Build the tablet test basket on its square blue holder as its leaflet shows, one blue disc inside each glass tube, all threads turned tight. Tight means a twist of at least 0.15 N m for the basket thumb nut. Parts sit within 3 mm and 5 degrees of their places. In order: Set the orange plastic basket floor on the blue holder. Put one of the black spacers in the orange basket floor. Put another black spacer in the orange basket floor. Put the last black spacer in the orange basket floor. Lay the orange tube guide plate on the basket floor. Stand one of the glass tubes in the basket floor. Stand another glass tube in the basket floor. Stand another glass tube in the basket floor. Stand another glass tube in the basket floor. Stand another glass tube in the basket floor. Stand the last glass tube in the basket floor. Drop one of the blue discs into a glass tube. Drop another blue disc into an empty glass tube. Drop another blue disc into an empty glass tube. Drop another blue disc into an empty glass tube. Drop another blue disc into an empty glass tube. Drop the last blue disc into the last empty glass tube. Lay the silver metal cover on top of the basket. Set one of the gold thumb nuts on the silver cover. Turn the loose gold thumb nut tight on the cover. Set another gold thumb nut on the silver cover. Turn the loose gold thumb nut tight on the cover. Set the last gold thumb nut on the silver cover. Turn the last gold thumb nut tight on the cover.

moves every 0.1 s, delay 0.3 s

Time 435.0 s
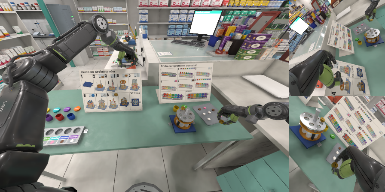C541 R613614329501600501465499594009t515529624i515562625m507545563r490542556l478542551e636554233 L482557379501600500413501452016t517475607i517431608m507456574r490459566l479461560e419537312

R450484505500511500500
R455484505500510501500
R464488504500508501500
R473494502500506500500
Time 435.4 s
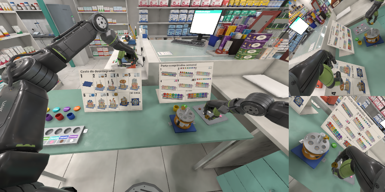C541 R590607332501600501481499598009t515529624i515562625m507545563r490542556l478542551e634549241 L482557379501600500413501452016t517475607i517431608m507456574r490459566l479461560e419536312

R483499501500504500500
R491503500
R497503499500501500500
R499502499
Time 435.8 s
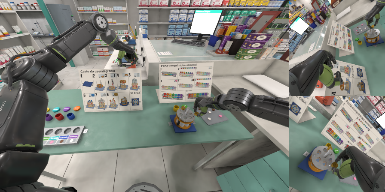C541 R576604334500600501492499600009t515529624i515562625m507545563r490542556l478542551e631547251 L482557378501600500413501452016t517475607i517431608m507456574r490459566l479461560e420536312

hold
hold
hold
hold
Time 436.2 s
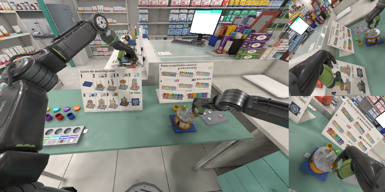C541 R575605334500600501494499600009t515529624i515562625m507545563r490542556l478542551e630547254 L482556378501600500413501452016t517475607i517431608m507456574r490459566l479461560e419536312

hold
R501499498
hold
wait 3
R501500498
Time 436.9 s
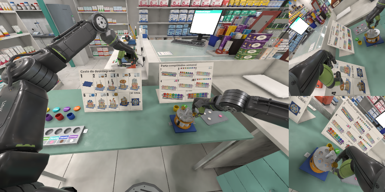C541 R575605334500600501494499600009t515529624i515562625m507545563r490542556l478542551e630547253 L482557378501600500413501452016t517475607i517431608m507456574r490459566l479461560e420536312

R501502498
R500504498
R500504499
R499504499
R499503499
hold
